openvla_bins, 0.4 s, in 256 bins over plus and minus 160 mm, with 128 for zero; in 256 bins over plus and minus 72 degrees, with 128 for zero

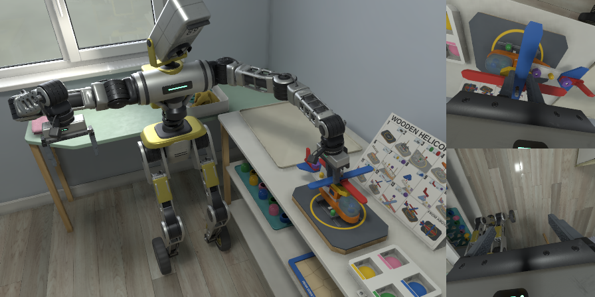R -445 23 1023, 4 82 57, -91 26 -31, 110. L 367 95 1134, 21 77 60, -33 -52 78, 25. Base. Camera 917, -4 -82 -57

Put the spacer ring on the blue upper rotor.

128 128 128 128 128 128 255 128 128 128 128 128 128 85 128 128 128
